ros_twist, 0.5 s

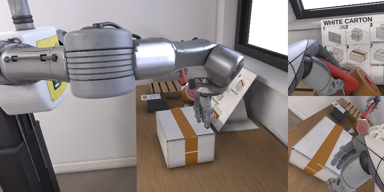R 638 -217 1002, 0 -9 -100, -4 100 -9, 30, tips 15 28 134, 25 73 135, 7 74 136, -11 74 131. L 698 340 999, 24 -43 -87, -94 -33 -10, 17, tips 16 -33 134, 25 -65 135, 6 -66 136, -11 -56 130. Base. Camera 429 -822 1365, 3 92 -38, 99 -7 -9

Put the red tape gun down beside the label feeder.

right_twist: {linear: {x: 0.000, y: 0.001, z: 0.000}, angular: {x: 0.00, y: 0.00, z: 0.00}}
right_gripper: {position: 0.030}
right_thumb: {thumb_x: 0.000, thumb_y: 0.000, thumb_z: 0.000}
right_index: {index_x: 0.000, index_y: 0.000, index_z: 0.000}
right_middle: {middle_x: 0.000, middle_y: 0.000, middle_z: 0.000}
right_ring: {ring_x: 0.000, ring_y: 0.000, ring_z: 0.000}
left_twist: {linear: {x: -0.033, y: 0.016, z: -0.095}, angular: {x: 0.29, y: 0.15, z: -0.07}}
left_gripper: {position: 0.002}
left_thumb: {thumb_x: -0.002, thumb_y: 0.009, thumb_z: 0.004}
left_index: {index_x: -0.001, index_y: -0.004, index_z: 0.002}
left_middle: {middle_x: 0.000, middle_y: 0.000, middle_z: 0.000}
left_ring: {ring_x: 0.000, ring_y: 0.000, ring_z: 0.000}
cmd_vel: {linear: {x: 0.000, y: 0.000}, angular: {z: 0.000}}
